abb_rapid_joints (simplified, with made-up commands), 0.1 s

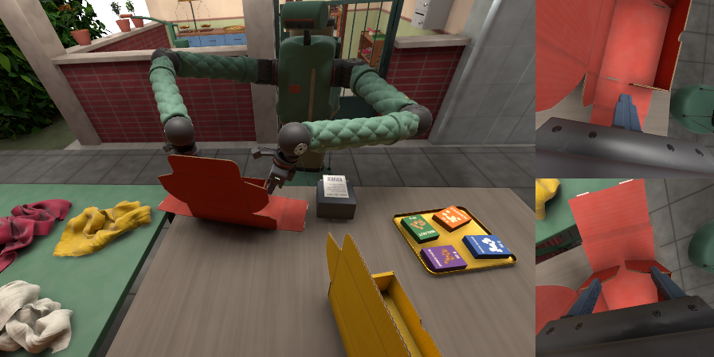R joints 113 38 -119 83 110 -78 -53, 900 -270 85, 1 0 -100, -100 -2 -1, 86. L joints 88 26 -78 79 98 -83 -36, 907 5 108, 1 -37 -93, -100 -3 0, 0. Torso joints 456. Base. Camera 1466 177 635, -74 -23 -63, -25 97 -6
T_ROB_R: MoveAbsJ [112.8,38.0,-119.0,83.2,109.5,-77.8,-52.7], v10, fine, tool0;
T_ROB_R: g_MoveTo 85.6;
T_ROB_L: MoveAbsJ [87.8,26.1,-77.9,79.1,98.2,-82.9,-35.5], v10, fine, tool0;
T_ROB_L: g_MoveTo 0.0;
Set_torso [456.1];
Set_base [0.0,0.0,0.0];

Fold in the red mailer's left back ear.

T_ROB_R: MoveAbsJ [111.9,37.8,-119.3,82.9,109.4,-77.3,-52.9], v60, fine, tool0;
T_ROB_R: g_MoveTo 87.3;
T_ROB_L: MoveAbsJ [84.1,28.5,-74.2,75.2,102.1,-78.4,-43.2], v300, fine, tool0;
Set_torso [458.1];
